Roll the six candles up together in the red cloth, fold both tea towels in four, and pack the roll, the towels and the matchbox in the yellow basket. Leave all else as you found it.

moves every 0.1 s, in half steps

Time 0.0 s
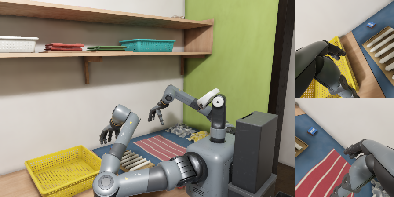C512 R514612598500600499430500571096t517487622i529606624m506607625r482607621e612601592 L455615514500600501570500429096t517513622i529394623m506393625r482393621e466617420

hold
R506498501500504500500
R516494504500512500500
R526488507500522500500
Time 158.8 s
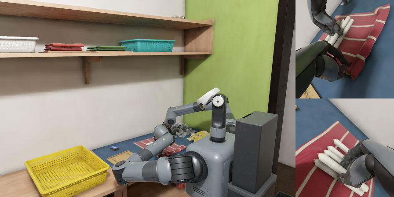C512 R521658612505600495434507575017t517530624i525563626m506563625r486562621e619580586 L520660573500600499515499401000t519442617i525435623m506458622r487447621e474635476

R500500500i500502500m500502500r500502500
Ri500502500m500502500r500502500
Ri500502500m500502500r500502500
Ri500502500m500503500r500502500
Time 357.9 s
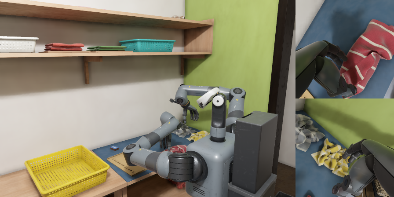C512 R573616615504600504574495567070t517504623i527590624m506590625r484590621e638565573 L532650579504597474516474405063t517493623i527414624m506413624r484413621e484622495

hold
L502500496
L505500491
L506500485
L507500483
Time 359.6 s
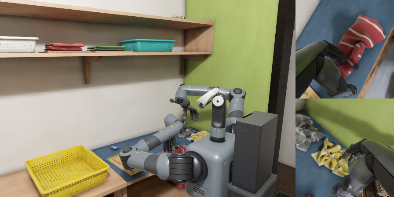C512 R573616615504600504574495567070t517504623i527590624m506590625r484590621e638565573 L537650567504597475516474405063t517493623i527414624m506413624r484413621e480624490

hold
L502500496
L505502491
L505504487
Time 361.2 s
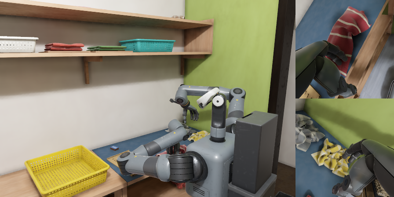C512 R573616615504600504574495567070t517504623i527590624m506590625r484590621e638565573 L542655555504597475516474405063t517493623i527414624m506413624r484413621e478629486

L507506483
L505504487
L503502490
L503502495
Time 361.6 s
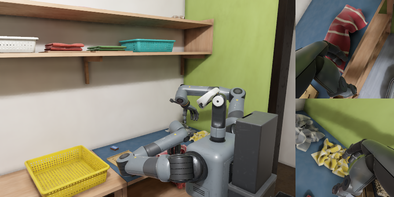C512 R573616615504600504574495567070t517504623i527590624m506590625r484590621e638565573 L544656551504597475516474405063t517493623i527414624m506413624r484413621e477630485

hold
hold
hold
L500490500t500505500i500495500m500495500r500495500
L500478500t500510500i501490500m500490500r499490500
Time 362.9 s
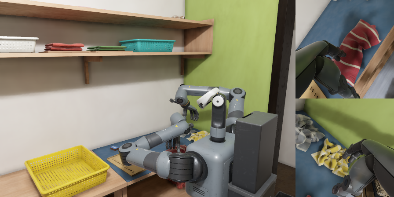C512 R573616615504600504574495567070t517504623i527590624m506590625r484590621e638565573 L543645563505598482528482406095t517509623i529398625m506397625r482398621e480619491

L496488544510486503500
L497488542510486503500
L499490543510486503500
L499494543511484504500
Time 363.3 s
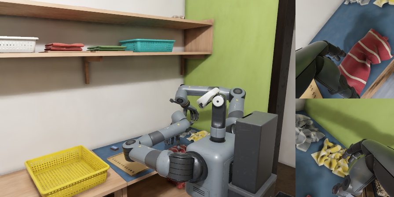C512 R573616615504600504574495567070t517504623i527590624m506590625r484590621e638565573 L542643571504599488537488408095t517509623i529398625m506397624r482397621e484616496

L502500542513482505500
L505506541513480505500
L509508542511480506500
L508514539511480506500
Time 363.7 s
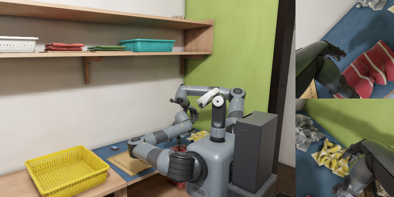C512 R573616615504600504574495567070t517504623i527590624m506590625r484590621e638565573 L543643581501600497550497413095t517509623i529398625m506397624r482397621e489615501

L505526528509486505500
L502536513505494503500e507510504
L501534503e502508501
L500526500e500506500
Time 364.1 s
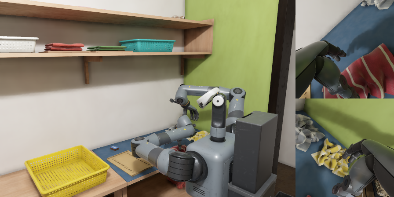C512 R573616615504600504574495567070t517504623i527590624m506590625r484590621e638565573 L544649586498600502557502418095t517509623i529398625m506397624r482397621e492616503

L500514500
hold
hold
hold
L499504497500498500500
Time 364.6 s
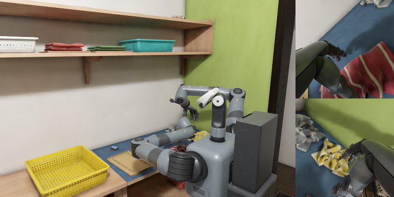C512 R573616615504600504574495567070t517504623i527590624m506590625r484590621e638565573 L544652586498600502557503418095t517509623i529398625m506397624r482397621e492617503

L498510495
L498518492
L498522492
L497524494
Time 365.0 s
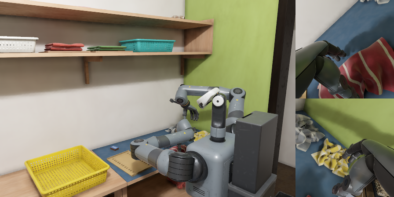C512 R573616615504600504574495567070t517504623i527590624m506590625r484590621e638565573 L543655585498600502558503419095t517509623i529398625m506397624r482397621e491619502

L498524495
L499520497
L498514499
L500508500
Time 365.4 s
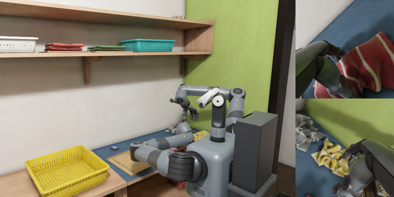C512 R573616615504600504574495567070t517504623i527590624m506590625r484590621e638565573 L543660584498600502558503419095t517509623i529398625m506397624r482397621e491621501

hold
hold
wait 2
L500502500
L500504500
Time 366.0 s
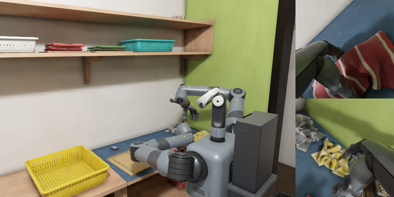C512 R573616615504600504574495567070t517504623i527590624m506590625r484590621e638565573 L543660584498600502558503419095t517509623i529398625m506397624r482397621e491621501

L500506500
L501506498
L501506498
L500506500
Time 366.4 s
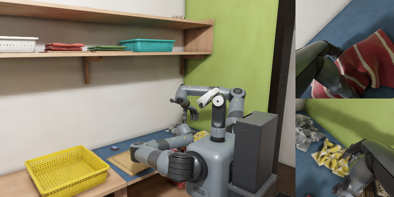C512 R573616615504600504574495567070t517504623i527590624m506590625r484590621e638565573 L543662584498600502558503419095t517509623i529398625m506397624r482397621e491622501

L500506500
L498506499
L500500500
hold
L500500500
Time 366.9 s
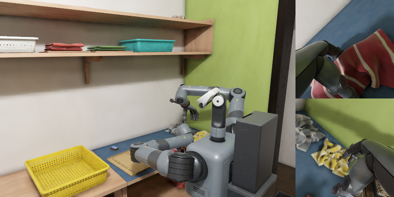C512 R573616615504600504574495567070t517504623i527590624m506590625r484590621e638565573 L543662584499600502558502419095t517510623i529398625m506397624r482397621e491622501

hold
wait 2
Lt500493501i500503500m500504500r500503500
L498500499499500497500t500488501i499509500m500510500r501509500
Lt500486501i499511500m500512500r501511500
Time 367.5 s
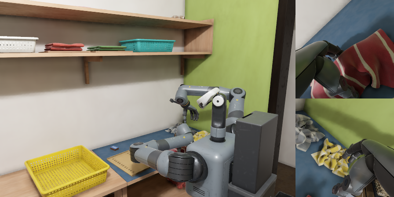C512 R573616615504600504574495567070t517504623i527590624m506590625r484590621e638565573 L543662584500600502558501419081t517502624i528404625m506404624r483404621e491622501

L498500499498500499500t500489500i499510500m500512500r501511500
Lt500489500i499511500m500512500r501511500
Lt500489500i499511500m500512500r501511500
Lt500499500i499511500m500499500r501512500
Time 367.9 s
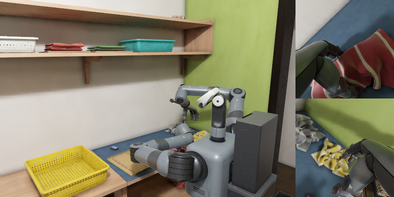C512 R573616615504600504574495567070t517504623i527590624m506590625r484590621e638565573 L543662584500600501558501419070t517499623i527412625m506412625r484414621e490622501

Lt500491500i500501500m500501499r500502500
Lt501482500i500505500m500502499r500502500
Lt501475500i499508500m500505500r500502499
Lt501476500r500502500
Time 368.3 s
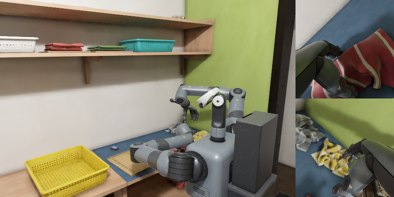C512 R573616615504600504574495567070t517504623i527590624m506590625r484590621e638565573 L543662584500600501558501419065t517495624i527413625m506413625r484415621e491622501

Li499510500m500506500
Lt501482498i499510499m500507499r500503500
Lt501484497i499511499m500508499
Li499512499m500508499
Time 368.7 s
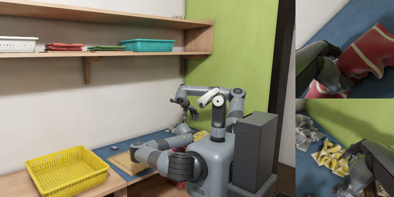C512 R573616615504600504574495567070t517504623i527590624m506590625r484590621e638565573 L543662584500600501558501419038t517477623i526422625m506421624r484419621e491622501

Lt501485497i499511498m500509499r500503500
Lt501489498i499510499m500508500
Lt501490498
Lt500491498r500502500
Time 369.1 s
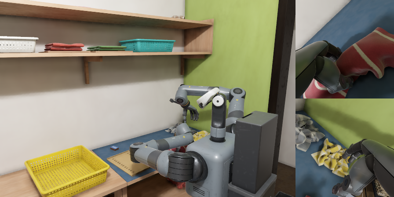C512 R573616615504600504574495567070t517504623i527590624m506590625r484590621e638565573 L543661584500600501558501419034t517475623i526424625m506424625r485421621e490622501

Lt500494499i499507499
Lt500497500i500505499m500505499
Lt500499500r500501500
Lt500499500i500503500m500503500
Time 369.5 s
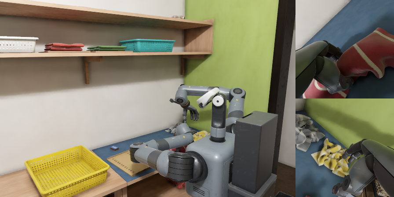C512 R573616615504600504574495567070t517504623i527590624m506590625r484590621e638565573 L543661584500600501558501419035t517478623i526425624m506425624r485423621e490622501

Lt500499500i500502500
Lt500500501
hold
hold
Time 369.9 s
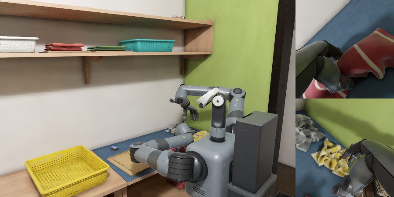C512 R573616615504600504574495567070t517504623i527590624m506590625r484590621e638565573 L543661584500600501558501419037t517479624i526425625m506425625r485423621e490622501

hold
Lt500499499
hold
hold
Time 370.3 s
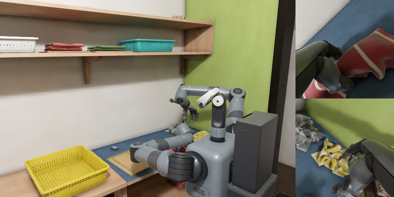C512 R573616615504600504574495567070t517504623i527590624m506590625r484590621e638565573 L543661584500600501558501419037t517479623i526425625m506426625r485423621e490622501

hold
hold
hold
hold
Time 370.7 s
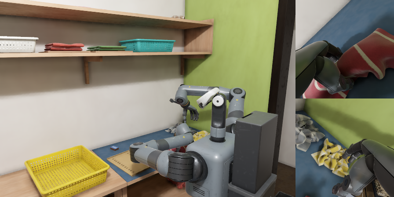C512 R573616615504600504574495567070t517504623i527590624m506590625r484590621e638565573 L543662584500600501558501419037t517479623i526425625m506426625r485423621e490622501

Lt500499500
hold
hold
hold
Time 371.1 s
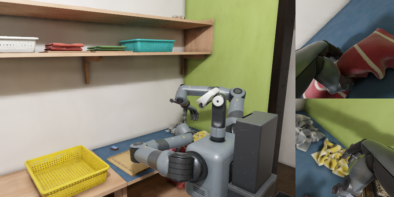C512 R573616615504600504574495567070t517504623i527590624m506590625r484590621e638565573 L543662584500600501558501419037t517479623i526425625m506426625r485423621e490622501

hold
hold
hold
hold
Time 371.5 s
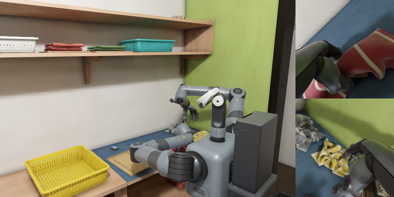C512 R573616615504600504574495567070t517504623i527590624m506590625r484590621e638565573 L543662584500600501558501419037t517479623i526425625m506426625r485423621e490622501

hold
hold
hold
hold
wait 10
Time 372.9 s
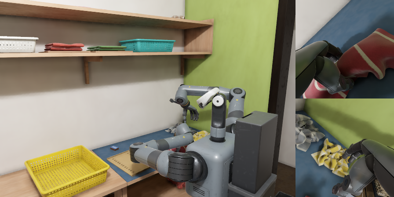C512 R573616615504600504574495567070t517504623i527590624m506590625r484590621e638565573 L543662584500600501558501419037t517479623i526425625m506426625r485423621e490622501

hold
hold
hold
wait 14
Lm500503500
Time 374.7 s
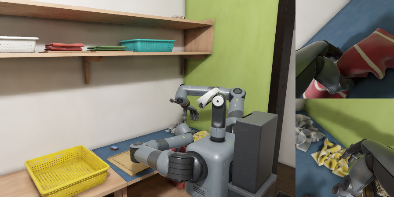C512 R573616615504600504574495567070t517504623i527590624m506590625r484590621e638565573 L543662584500600501558501419037t517479623i526425625m506426625r485423621e490622501

Lt501494499i500505499m500504499r500501500
Lt501489498i499507499m500506499
Lt501487498i499508499r500502500
hold
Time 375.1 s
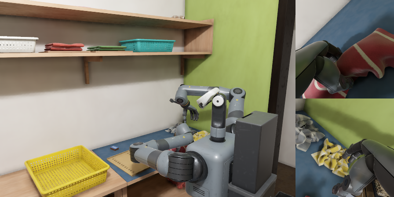C512 R573616615504600504574495567070t517504623i527590624m506590625r484590621e638565573 L543662584500600501558501419035t517477623i526426624m506426625r485424621e490622501

Lr500502500
Lr500502500
hold
Li499509499r500502500
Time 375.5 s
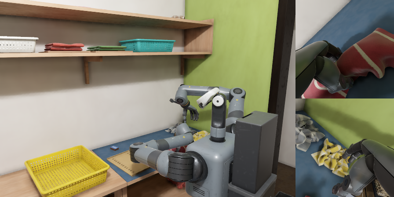C512 R573616615504600504574495567070t517504623i527590624m506590625r484590621e638565573 L543661584500600501558501419034t517477623i526425625m506426625r485426621e490622501

hold
Lr500502499
Lt501488498m500506499
hold
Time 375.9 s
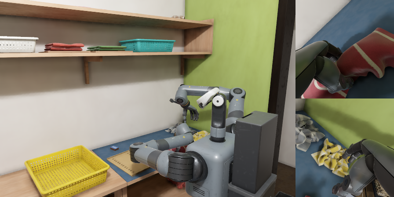C512 R573616615504600504574495567070t517504623i527590624m506590625r484590621e638565573 L543661584500600501558501419034t517477623i526426625m506426625r485427621e490622501

Lm500506498r500501500
Lm500507498
hold
hold
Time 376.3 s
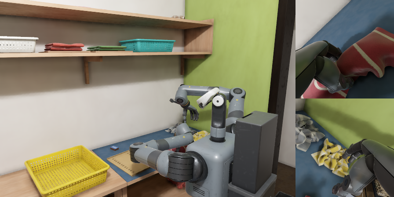C512 R573616615504600504574495567070t517504623i527590624m506590625r484590621e638565573 L543661584500600501558501419034t517477624i526426625m506426625r485427621e490622501

hold
hold
L500498500
L500496500
